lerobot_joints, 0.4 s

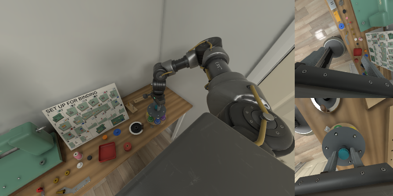R joints 93 55 -122 106 -61 -6 -120, 449 -409 130, 0 0 -100, 98 -19 0, 38. L joints 151 40 -122 131 -69 40 -133, 380 279 482, 0 0 -100, 78 -62 0, 110. Torso joints 811. Base. Camera 112 -50 746, 53 -43 -73, -63 -78 0
{"right_j1.pos": 92.6, "right_j2.pos": 55.2, "right_j3.pos": -121.6, "right_j4.pos": 106.2, "right_j5.pos": -61.4, "right_j6.pos": -6.5, "right_j7.pos": -119.9, "right_grip.pos": 34, "left_j1.pos": 150.5, "left_j2.pos": 40.3, "left_j3.pos": -122.3, "left_j4.pos": 131.0, "left_j5.pos": -69.0, "left_j6.pos": 39.7, "left_j7.pos": -133.2, "left_grip.pos": 100, "t1.pos": 810.6, "forward.pos": 0.0, "left.pos": 0.0, "turn_left.pos": 0.0}

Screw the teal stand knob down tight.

{"right_j1.pos": 94.1, "right_j2.pos": 54.7, "right_j3.pos": -123.9, "right_j4.pos": 106.4, "right_j5.pos": -60.0, "right_j6.pos": -6.2, "right_j7.pos": -142.5, "right_grip.pos": 34, "left_j1.pos": 150.5, "left_j2.pos": 40.3, "left_j3.pos": -122.3, "left_j4.pos": 131.0, "left_j5.pos": -69.0, "left_j6.pos": 39.7, "left_j7.pos": -133.1, "left_grip.pos": 100, "t1.pos": 810.7, "forward.pos": 0.0, "left.pos": 0.0, "turn_left.pos": 0.0}
